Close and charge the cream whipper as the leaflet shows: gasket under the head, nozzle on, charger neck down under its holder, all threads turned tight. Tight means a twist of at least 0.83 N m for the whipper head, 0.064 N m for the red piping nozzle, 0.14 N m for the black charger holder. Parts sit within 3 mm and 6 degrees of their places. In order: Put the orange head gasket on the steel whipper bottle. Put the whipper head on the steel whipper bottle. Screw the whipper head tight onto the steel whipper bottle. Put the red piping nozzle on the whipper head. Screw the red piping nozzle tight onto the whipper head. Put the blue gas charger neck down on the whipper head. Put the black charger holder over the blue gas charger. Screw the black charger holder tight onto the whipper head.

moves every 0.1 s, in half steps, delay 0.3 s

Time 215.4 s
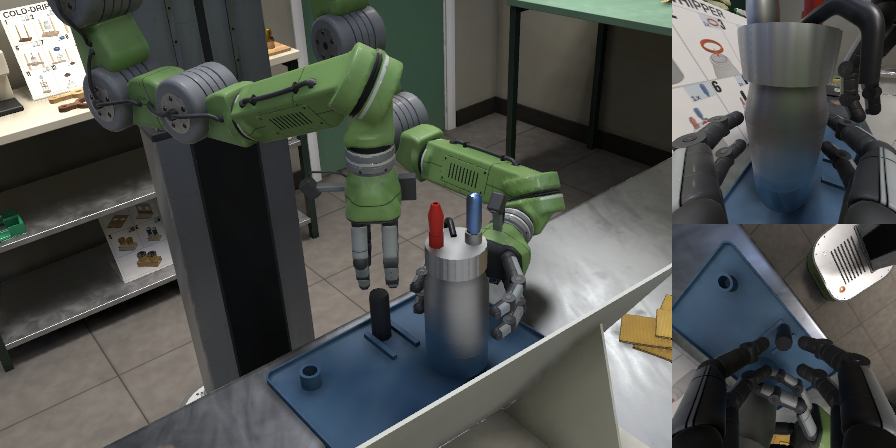C530 R499631446500600500507500600031t518477647i518523646m482522647r482477647e440585493 L522637431444514419418500557089t519552646i518448647m482447647r482552647e510620543

Lt500497500i500505500m500504500r500496500
Lt500497500i500505500m500504500r500496500
Lt500496500i500505500m500504500r500501500
Lt500496500i500500499m500504500r500501500
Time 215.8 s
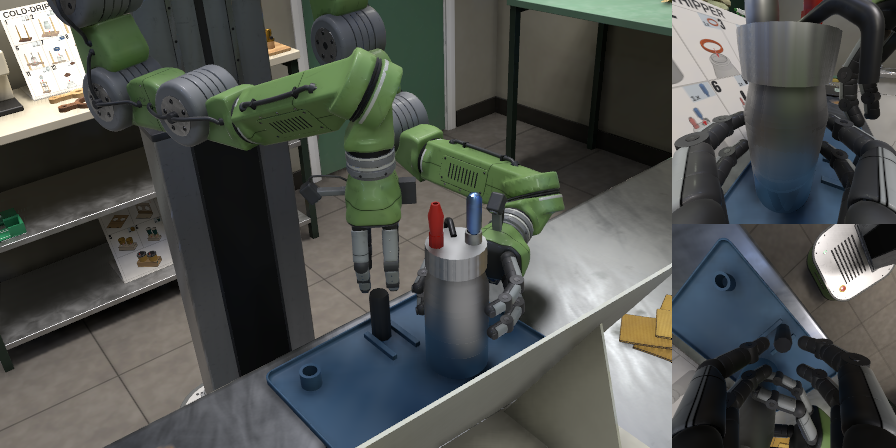C530 R499632446500600500508500600031t518477647i518523646m482522647r482477647e439586493 L522637431444514419418500557080t519550647i518454647m482452647r482548647e510620543

Lt500501500i500499500m500504500
R496500501 Lt500496500i500507500m500506500r500493500
R496506501 Lt500488499i500519498m500517498r500481498
R496514501 Lt500480498i500529495m500527495r500471496
